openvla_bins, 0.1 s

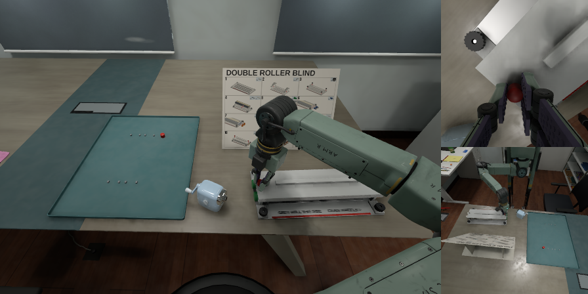R 122 102 641, -1 71 71, 74 48 -48, 16. Base. Head 2 45. Camera 1347, 0 -71 -70

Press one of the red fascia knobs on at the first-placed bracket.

128 128 128 128 128 128 0 128 128 128 128 128
